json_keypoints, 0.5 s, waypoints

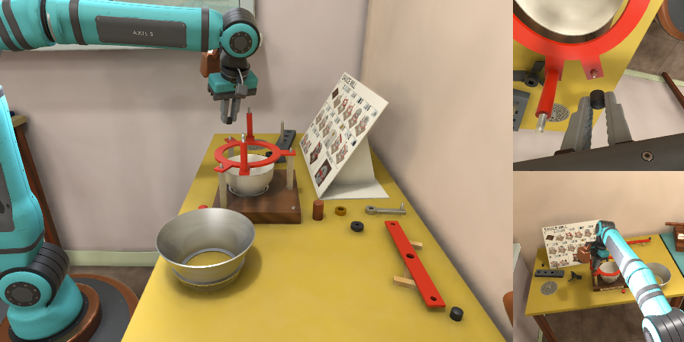R 491 -349 197, 18 33 -93, -88 47 0, 16. Base. Camera -187 -900 455, 74 51 -43, 56 -83 -2
{"arm": {"points": [469.7, -388.4, 307.9, 506.6, -357.0, 196.7, 475.2, -340.1, 196.7]}, "base": [0.0, 0.0, 0.000]}

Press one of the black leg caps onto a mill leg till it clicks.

{"arm": {"points": [471.9, -390.0, 275.4, 502.3, -354.0, 164.6, 484.5, -344.4, 164.7]}, "base": [0.0, -0.1, 0.000]}
